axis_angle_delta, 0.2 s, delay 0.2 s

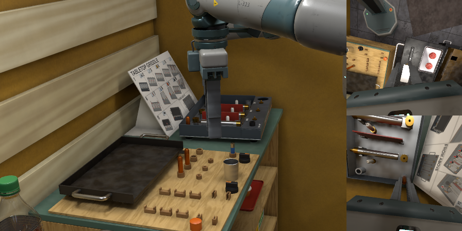R 446 -870 943, 0 0 -100, 95 -30 0, 15. L 542 328 1199, 0 0 -100, 0 100 0, 28. Base. Camera 629 1234 1528, -1 -95 -31, -100 3 -6

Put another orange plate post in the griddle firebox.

right position: 0.0 0.0 -0.5; gripper: 0.0
left position: 0.0 0.0 0.0
base: 0.0 0.0 0.0
